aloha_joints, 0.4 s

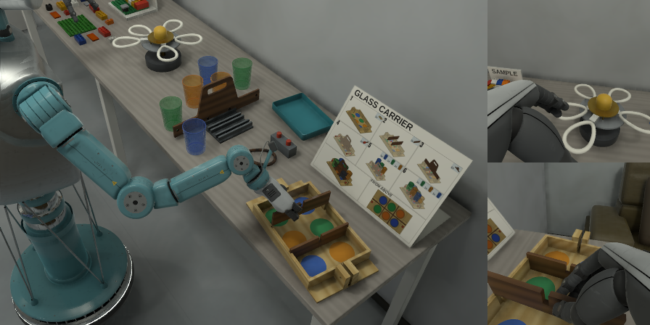R joints 30 40 13 78 3 -73 94, 543 -655 89, 58 -4 -81, -17 -98 -8, 3, tips 15 37 124, 21 54 125, 4 56 125. L joints -29 64 60 130 79 -64 63, 428 398 274, 33 -58 -74, -87 -50 0, 96, tips 15 12 123, 21 -106 124, 4 -106 125. Torso joints 262. Base. Camera -85 -1241 1086, 43 57 -70, 80 -60 1
[-0.505, 1.119, 1.049, 2.271, 1.381, -1.112, 1.107, 1.00, 0.015, 0.012, 0.123, 0.021, -0.106, 0.124, 0.004, -0.106, 0.125, 0.522, 0.705, 0.233, 1.369, 0.053, -1.282, 1.643, 0.03, 0.015, 0.037, 0.124, 0.021, 0.054, 0.125, 0.004, 0.056, 0.125, 0.262, 0.000, 0.000, 0.000]

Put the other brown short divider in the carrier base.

[-0.505, 1.119, 1.048, 2.271, 1.381, -1.112, 1.107, 1.00, 0.015, 0.012, 0.123, 0.021, -0.106, 0.124, 0.004, -0.106, 0.125, 0.521, 0.699, 0.231, 1.350, 0.047, -1.261, 1.646, 0.00, 0.015, 0.048, 0.120, 0.021, 0.046, 0.121, 0.004, 0.051, 0.122, 0.262, 0.000, 0.000, 0.000]
